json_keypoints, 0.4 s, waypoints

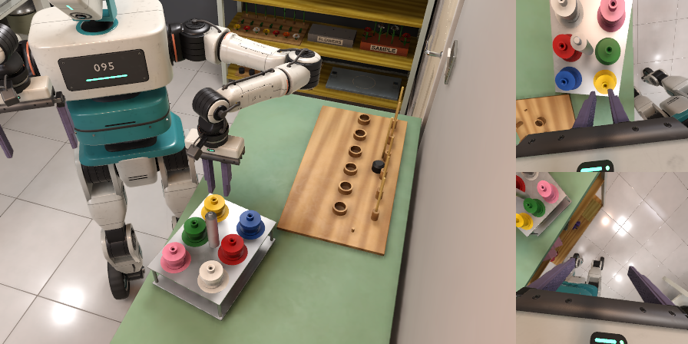R 341 -151 316, 0 0 -100, 0 -100 0, 128. L 408 230 155, 1 0 -100, -48 -88 -1, 29. Base. Camera 1232 155 1055, -68 14 -72, 21 98 -1
{"right": {"points": [341.4, -151.5, 436.5, 341.3, -77.4, 316.5, 341.3, -225.4, 316.4]}, "left": {"points": [407.7, 229.3, 275.1, 396.6, 208.4, 154.9, 420.2, 251.2, 155.3]}, "base": [0.0, 0.0, 0.000]}

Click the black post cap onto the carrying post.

{"right": {"points": [341.0, -150.6, 436.4, 341.0, -76.6, 316.4, 341.0, -224.6, 316.4]}, "left": {"points": [331.1, 376.1, 256.6, 313.4, 345.0, 136.6, 351.9, 405.8, 136.7]}}
